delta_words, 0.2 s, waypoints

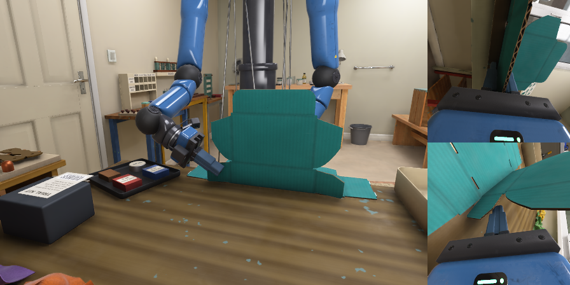R 4 236 625, 80 53 -29, 39 -83 -40, 0. L 198 287 723, -31 -1 -95, 0 -100 1, 13. Base. Camera 288, -1 26 97, 100 2 0

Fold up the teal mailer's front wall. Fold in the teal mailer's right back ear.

R left 4 down 3 away 2 tipnear 1 ccw 3 tipleft 4 open 1 L right 10 away 5 tipaway 0
